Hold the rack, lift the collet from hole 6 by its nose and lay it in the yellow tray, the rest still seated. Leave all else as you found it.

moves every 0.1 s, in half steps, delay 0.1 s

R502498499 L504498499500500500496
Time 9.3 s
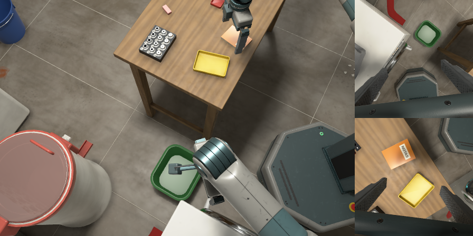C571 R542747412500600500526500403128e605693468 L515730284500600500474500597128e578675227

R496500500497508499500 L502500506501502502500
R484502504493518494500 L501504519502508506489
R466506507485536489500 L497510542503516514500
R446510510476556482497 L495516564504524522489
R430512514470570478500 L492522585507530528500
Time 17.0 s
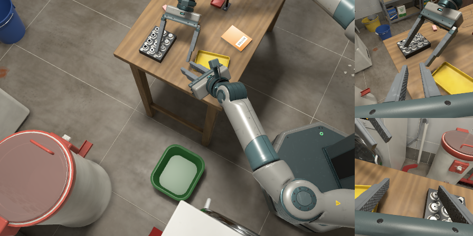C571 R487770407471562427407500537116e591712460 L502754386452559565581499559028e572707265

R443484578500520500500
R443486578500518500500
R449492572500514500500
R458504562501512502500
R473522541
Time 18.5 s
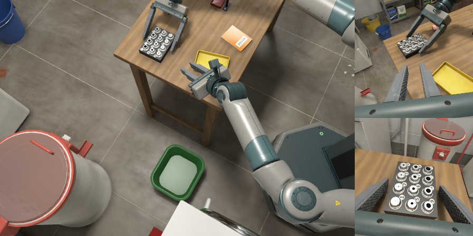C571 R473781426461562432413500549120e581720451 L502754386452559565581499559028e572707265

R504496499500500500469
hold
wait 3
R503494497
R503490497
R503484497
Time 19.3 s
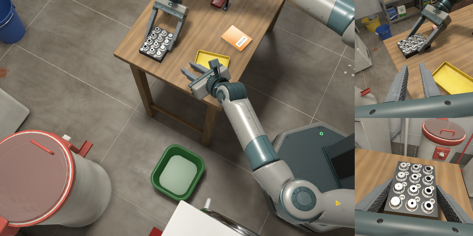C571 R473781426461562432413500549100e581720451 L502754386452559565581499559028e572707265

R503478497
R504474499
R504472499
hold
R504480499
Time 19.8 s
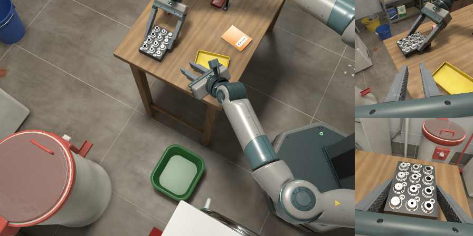C571 R473778426461562432413500549100e581719452 L502754386452559565581499559028e572707265

Re491496493
hold
hold
R506492500498500501500
hold
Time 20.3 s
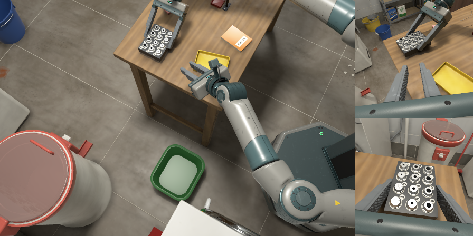C571 R473777426461562432413500549100e581717452 L502754386452559565581499559028e572707265

R504492499
hold
hold
R506484498 L504496500
R507476495 L503496503
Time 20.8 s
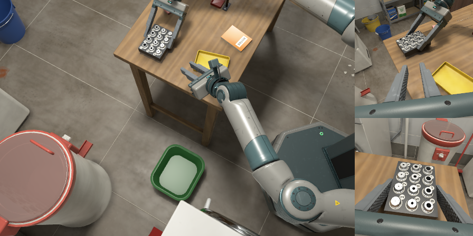C571 R473777426461562432413500549100e581718452 L502754386453559565581499559028e572707265

R513464489499498503500 L503496507501502502500
R521456477499496503500 L502498510501504502500
R534460455498492501500 L500500515503506503500
R547470434498488501500 L499500520503506503500
R560480416498484501500 L500504522503506503500
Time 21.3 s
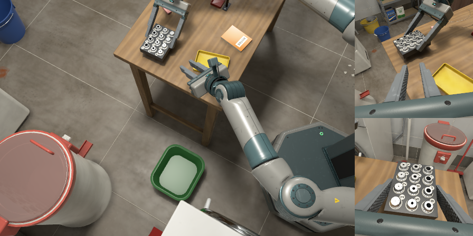C571 R476772422463562431412500547100e584715455 L501755388454558567582500557028e572707266

R569488406498480501500 L500504522503506503500
R571490401498478501500 L501508519503506503500
R573492401498478501500e520488514 L501510514503506503500
R573492401498480501500 L503510512503506503500
R570490404498480501500 L503510507
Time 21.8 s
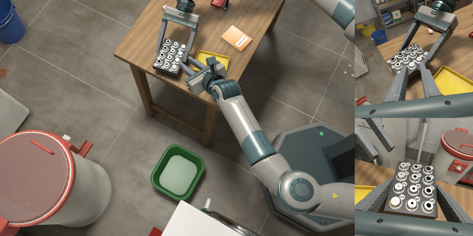C571 R488771404472562427406499535100e591713460 L500757392456556570584500554028e573710270

R563492415498482501500 L504508505503504501500
R553492428498484501500 L503506503
R541492445 L503506501503502501500
R530492462498492501500
R519492477
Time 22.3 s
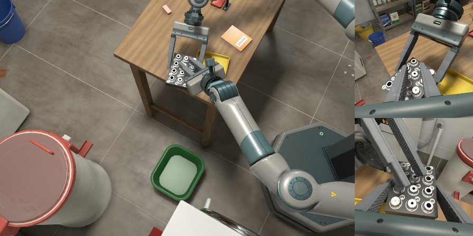C571 R499771389479562424403499526100e594711462 L500759393457555572586500552028e573713272

hold
hold
hold
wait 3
L507496497
hold
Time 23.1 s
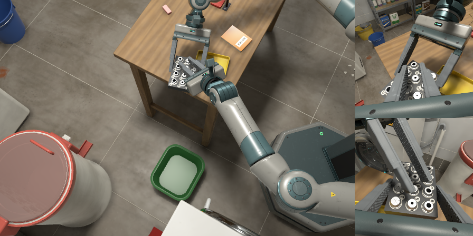C571 R500771387481561423403499524100e594711462 L500759393457554572586500552028e573713272

hold
hold
L506496498
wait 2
L505506496
L505518496499502503500
L505526496
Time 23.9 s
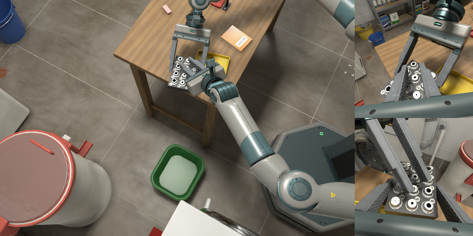C571 R500771387481561423403499524100e594711462 L501760393457554572586500552028e573713271

L505526496
L506520498500500500500
L506514498
L506508498
hold
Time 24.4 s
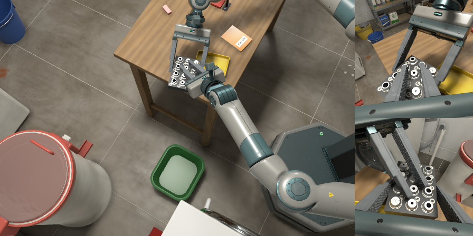C571 R500771387481561423403499524100e594711462 L501764393457555572586500551028e574716272

L503500497
L503498497500500500472
hold
hold
hold
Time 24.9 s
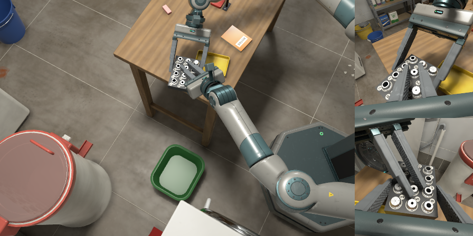C571 R500771387481561423403499524100e594711462 L500765393457555572586500551020e574717272

hold
L506492498
L506486498
L506476498
L506466498
L506454498
L506446498
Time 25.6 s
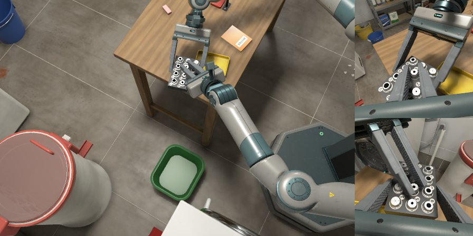C571 R500771387481561423403499524100e594711462 L501763393457555572586500551020e573715271

L506448498
L506456498
L504472499
L504482499501500502500
hold
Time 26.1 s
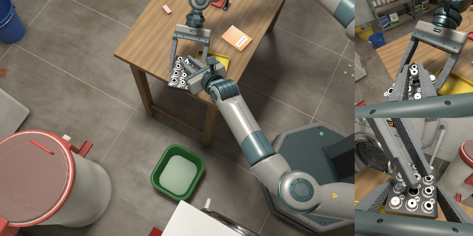C571 R500771387481561423403499524100e594711462 L501754393457555572586500551020e573710270

hold
hold
R498492507
R490492519
R478492537500504500500
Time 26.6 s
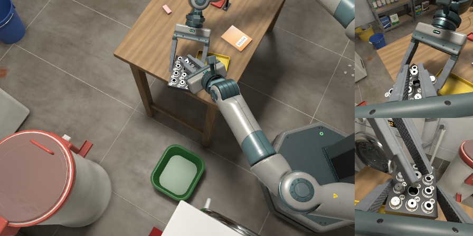C571 R500771387481561423403499524100e594711462 L501754393457554572586500551020e573710270

R465494554500508500500 L506498500
R450494575500514500500 L522500506
R439494591498520501500 L543502516
R432494602498524501500 L572504530
R431492604500526500500 L596510542
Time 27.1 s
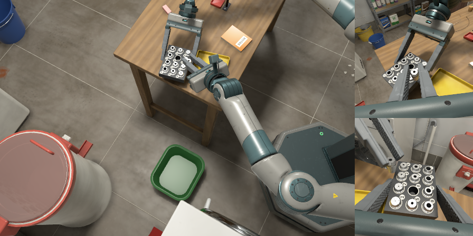C571 R491771400475561425405500531100e592712460 L504754395457554572586501551020e573710270

R433492604500526500500 L609518548
R435494598500524500500 L606530546
R441498590500522500500e455510468 L586546537
R449502578500518500500 L564558526502498499500
R462516558 L540566514
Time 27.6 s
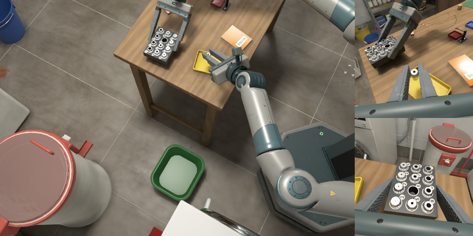C571 R476772422463561430412501547100e585715455 L523762404457554572586501551020e574717273

R478530537 L526564507
R489538517 L513556501500500500500
R498536507 L508546499
R503526501 L506534498e508528510
R504516499 L504522499e507522508
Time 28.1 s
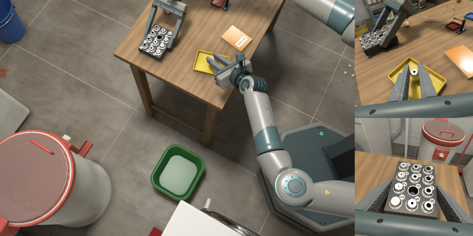C571 R473779427462562431413501549100e580718451 L525772405456554572585500552020e576724274

hold
R504500499 L504502499
hold
hold
hold
R504494499
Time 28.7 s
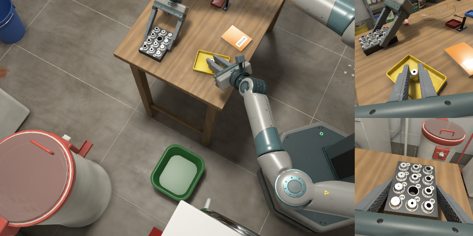C571 R473781427461562431413500549100e580720451 L526774405456554572585500552020e576727274

hold
hold
hold
R503496497500500500520 L504500499500500500520
hold
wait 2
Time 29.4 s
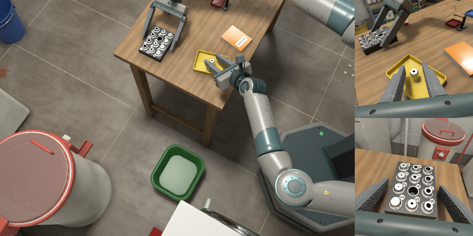C571 R473781427461562431413500549120e579720450 L526775405456554572585500552040e576728274

R504494499 L501492497
R506482498 L503482497
R506462500 L504464494
R509434505 L509440490
R511412511 L513422484
R515404518 L515414479
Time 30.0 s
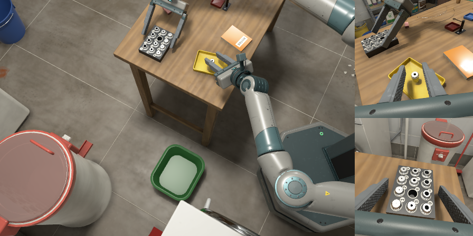C571 R473775427461562431413500549120e581718452 L526769404456554572585500552040e576725273

R516410519 L515420477
R515430516 L514438480
R511450511 L510458487
L505476491
hold
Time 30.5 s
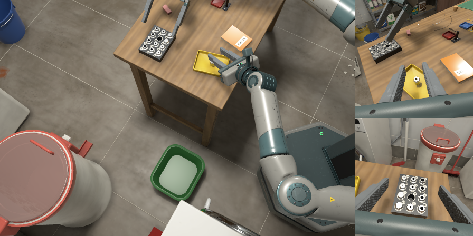C571 R475760431461562431413500549120e584711455 L528757401456554572585500552040e573716269

L503494497
hold
hold
R504496499
hold
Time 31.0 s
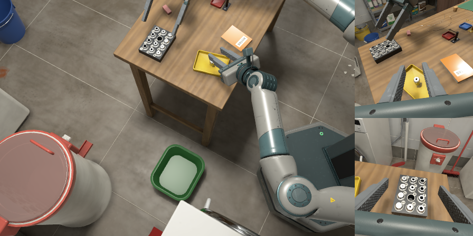C571 R475760431461562431413500549120e584711456 L528756400456554572585500552040e573715268

L502498499
hold
hold
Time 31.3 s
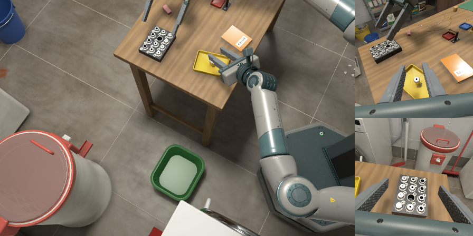C571 R475760431461562431413500549120e584711456 L528756400456554572585500552040e573715268

L502498499
hold
hold
hold
hold
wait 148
done
